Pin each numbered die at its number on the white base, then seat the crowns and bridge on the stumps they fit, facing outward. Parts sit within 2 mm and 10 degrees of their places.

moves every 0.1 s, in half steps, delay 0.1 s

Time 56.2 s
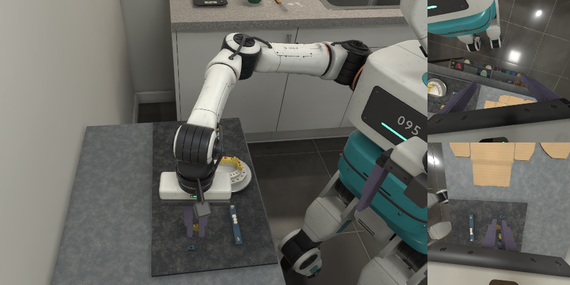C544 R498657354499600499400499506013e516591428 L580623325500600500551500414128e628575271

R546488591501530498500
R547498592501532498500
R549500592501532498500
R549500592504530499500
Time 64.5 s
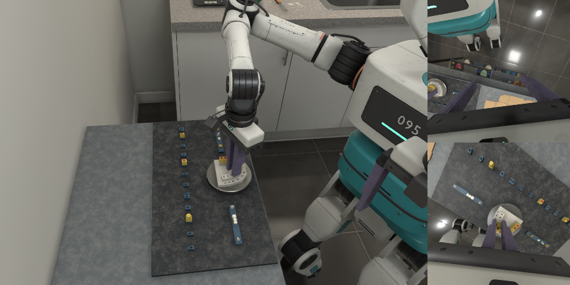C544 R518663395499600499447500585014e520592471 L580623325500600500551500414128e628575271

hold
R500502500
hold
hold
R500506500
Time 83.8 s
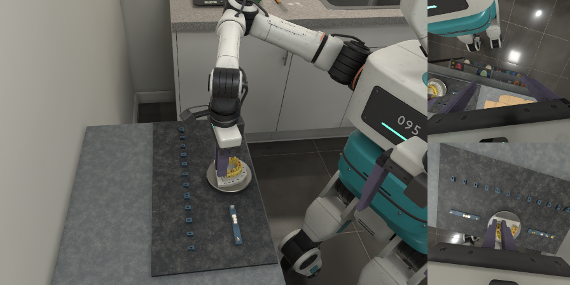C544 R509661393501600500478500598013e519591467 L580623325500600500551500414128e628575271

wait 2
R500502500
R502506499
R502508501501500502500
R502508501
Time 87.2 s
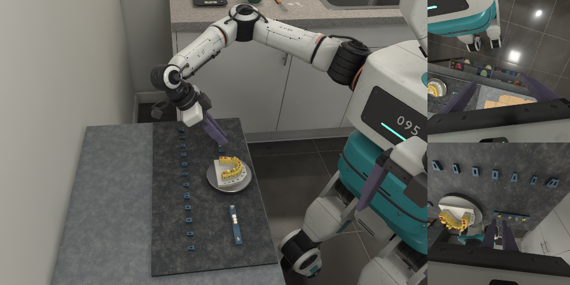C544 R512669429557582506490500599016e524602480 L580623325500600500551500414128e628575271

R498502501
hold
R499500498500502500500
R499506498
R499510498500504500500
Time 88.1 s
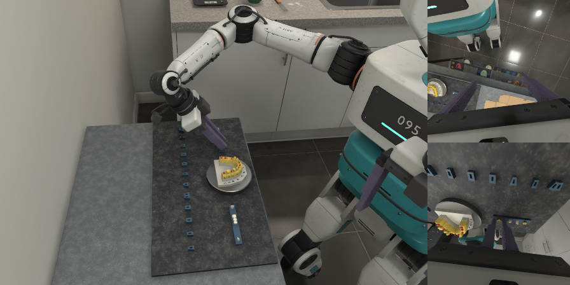C544 R512672429557582505492500600016e524602480 L580623325500600500551500414128e628575271

R500500500500500500484
R500500500
hold
hold
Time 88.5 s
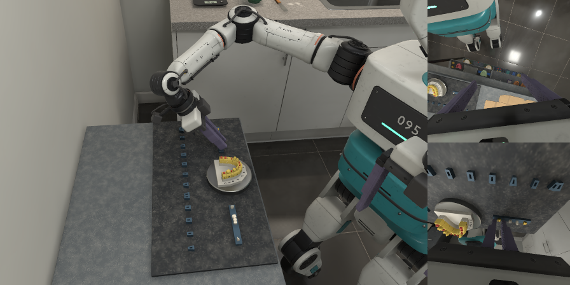C544 R512672429557582505492500600009e524602480 L580623325500600500551500414128e628575271

R499498498
R499488498
R499474496500498500500
R502456485500496500500
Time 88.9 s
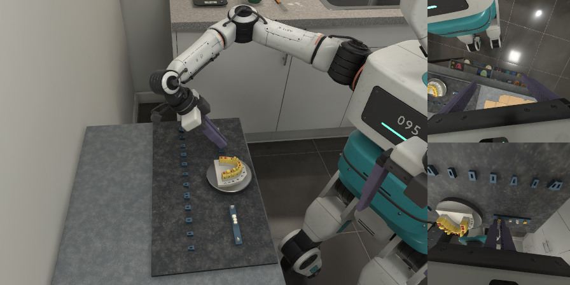C544 R512668428557582505491500600009e523602480 L580623325500600500551500414128e628575271

R503444470500494500500
R503444447500492500500
R503454426500492500500
R504470415500492500500
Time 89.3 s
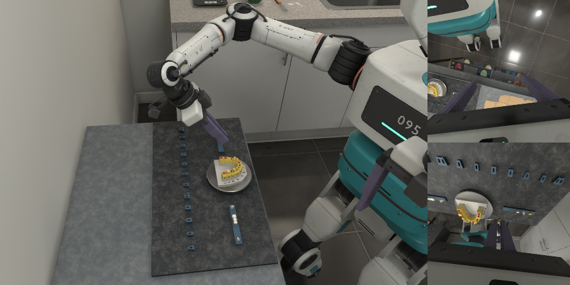C544 R513657415556582509485500599009e520597472 L580623325500600500551500414128e628575271

R504484411500492500500e477480423
R504494411500492500500
R503500420500492500500
R503508441
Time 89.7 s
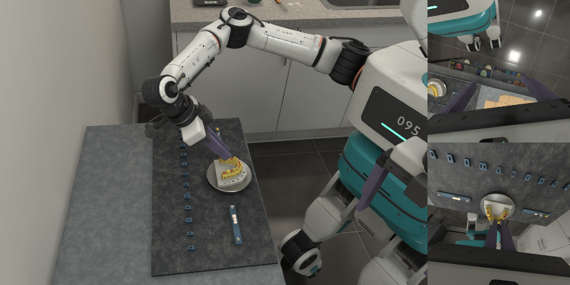C544 R513656397556582513479499598009e515595454 L580623325500600500551500414128e628575271

R502514466498498501500
R502510485
hold
hold
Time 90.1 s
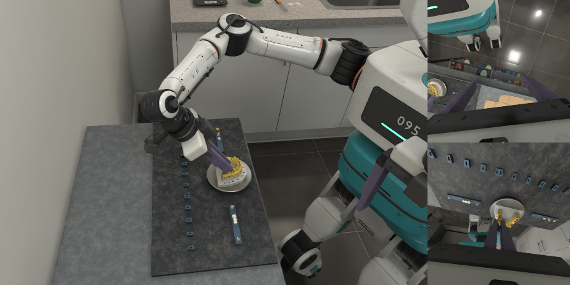C544 R514658394556582512478500598009e514596450 L580623325500600500551500414128e628575271

hold
R498504501499498498500
R498508501498494499500
R500510500
R502508499
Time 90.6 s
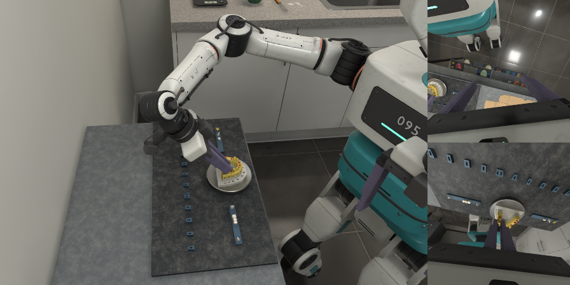C544 R514659394556582513476501597009e514596449 L580623325500600500551500414128e628575271

R501508502
R501506502
R500504500
hold
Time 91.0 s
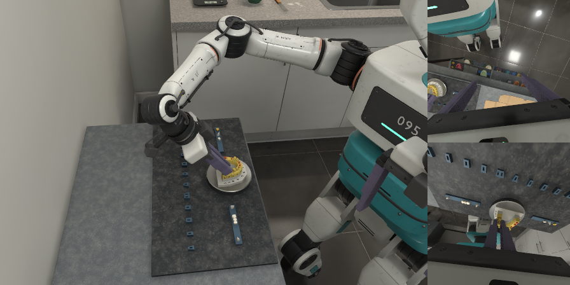C544 R514660394556582513476501597009e514597449 L580623325500600500551500414128e628575271

hold
hold
R500502500
R500504500500500500510
R500502500500500500504
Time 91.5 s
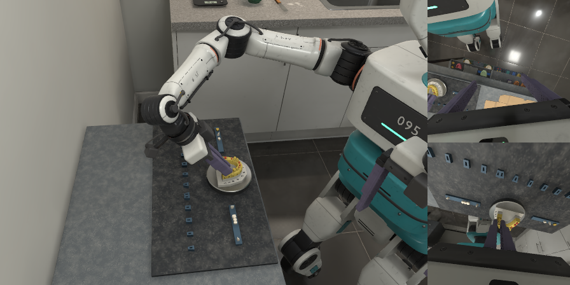C544 R514661394556582513476501597009e514597449 L580623325500600500551500414128e628575271

hold
hold
hold
hold
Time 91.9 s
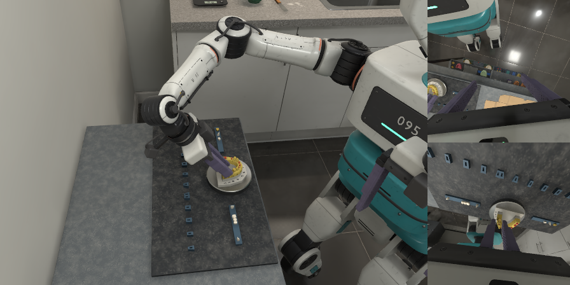C544 R514661394556582513476501597013e514597449 L580623325500600500551500414128e628575271

R500498500
R499486498
R502474491500504500500
R511478459500510500500
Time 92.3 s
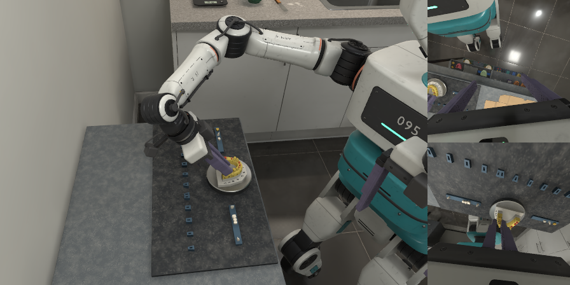C544 R514658393556582512477501597013e514596449 L580623325500600500551500414128e628575271

R520496427502516499500
R523528418502520499500
R520552429500520500500
R512556457500516500500
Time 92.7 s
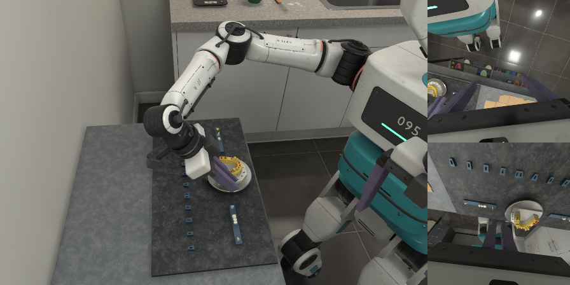C544 R518663377557582505490500600013e513599440 L580623325500600500551500414128e628575271

R504546480500510500500
R500526494500506500500
R500508500
hold
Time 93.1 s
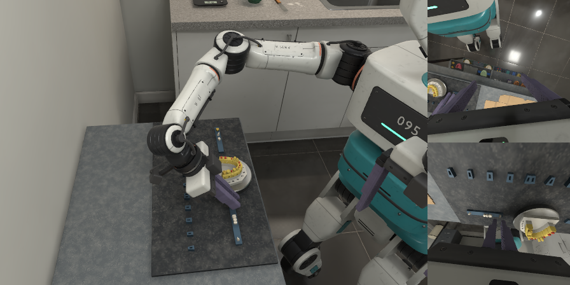C544 R519669374558582503495500600013e513602439 L580623325500600500551500414128e628575271

hold
R500508500
R500516500500498500500
R501516502
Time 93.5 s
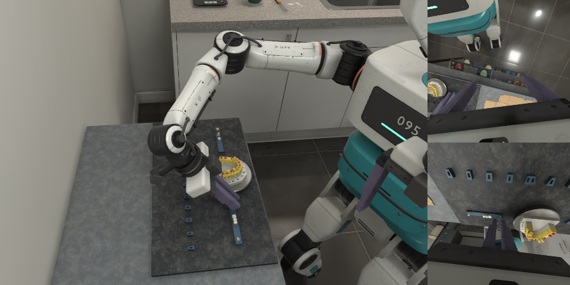C544 R519671374558582503495500600013e513602439 L580623325500600500551500414128e628575271

R500510500
R500506500
R500504500501500502487
hold
